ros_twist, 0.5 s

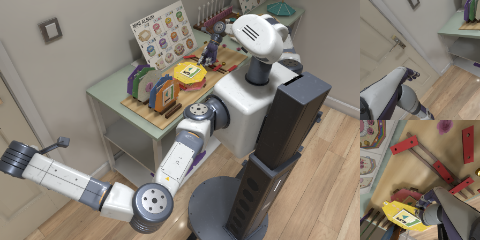R 563 -188 77, -26 94 -22, 5 -21 -98, 0, tips 15 43 123, 24 52 125, 6 53 125, -10 43 56, -22 42 51. L 229 703 223, 0 0 -100, -100 0 0, 96, tips 15 12 123, 21 -106 124, 4 -106 125, -13 -107 122, -28 -104 102. Base. Camera -374 631 925, 55 -41 -72, -58 -81 1

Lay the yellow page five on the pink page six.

right_twist: {linear: {x: 0.000, y: 0.000, z: -0.019}, angular: {x: -0.01, y: -0.01, z: 0.00}}
right_gripper: {position: 0.000}
right_thumb: {thumb_x: 0.000, thumb_y: 0.000, thumb_z: 0.000}
right_index: {index_x: 0.000, index_y: 0.000, index_z: 0.000}
right_middle: {middle_x: 0.000, middle_y: 0.000, middle_z: 0.000}
right_ring: {ring_x: 0.000, ring_y: 0.000, ring_z: 0.000}
right_little: {little_x: 0.000, little_y: 0.000, little_z: 0.000}
left_twist: {linear: {x: 0.000, y: 0.000, z: 0.000}, angular: {x: 0.00, y: 0.00, z: 0.00}}
left_gripper: {position: 0.096}
left_thumb: {thumb_x: 0.000, thumb_y: 0.000, thumb_z: 0.000}
left_index: {index_x: 0.000, index_y: 0.000, index_z: 0.000}
left_middle: {middle_x: 0.000, middle_y: 0.000, middle_z: 0.000}
left_ring: {ring_x: 0.000, ring_y: 0.000, ring_z: 0.000}
left_little: {little_x: 0.000, little_y: 0.000, little_z: 0.000}
cmd_vel: {linear: {x: 0.000, y: 0.000}, angular: {z: 0.000}}
